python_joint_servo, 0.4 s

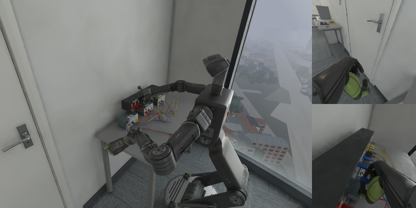R joints 82 16 -99 55 -132 88 -36, 675 -230 883, 41 -1 -91, -1 -100 0, 5, tips 19 32 106, 19 60 108, 7 45 64, -10 42 57, -22 41 52. L joints 45 85 -66 122 20 -63 144, 477 428 911, 60 -22 -77, -34 -94 0, 12, tips 17 -28 106, 18 -66 108, 7 -44 74, -10 -41 66, -21 -39 60. Torso joints 407. Base. Camera -107 946 1609, 44 -77 -46, -86 -51 5
right.servo_j([1.437, 0.286, -1.720, 0.957, -2.307, 1.537, -0.636])
right.gripper.move(0.005)
right.move_thumb(0.019, 0.032, 0.106)
right.move_index(0.019, 0.060, 0.108)
right.move_middle(0.007, 0.045, 0.064)
right.move_ring(-0.010, 0.042, 0.057)
right.move_little(-0.022, 0.041, 0.052)
left.servo_j([0.784, 1.478, -1.158, 2.126, 0.345, -1.102, 2.516])
left.gripper.move(0.012)
left.move_thumb(0.017, -0.028, 0.106)
left.move_index(0.018, -0.066, 0.108)
left.move_middle(0.007, -0.044, 0.074)
left.move_ring(-0.010, -0.041, 0.066)
left.move_little(-0.021, -0.039, 0.060)
torso.move(0.407)
base.move(0.000, 0.000, 0.000)

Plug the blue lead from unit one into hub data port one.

right.servo_j([1.435, 0.247, -1.718, 0.862, -2.304, 1.502, -0.679])
right.gripper.move(0.000)
right.move_thumb(0.019, 0.035, 0.105)
right.move_index(0.019, 0.055, 0.105)
right.move_middle(0.007, 0.045, 0.063)
left.servo_j([0.785, 1.476, -1.158, 2.125, 0.346, -1.103, 2.515])
left.move_ring(-0.010, -0.040, 0.065)
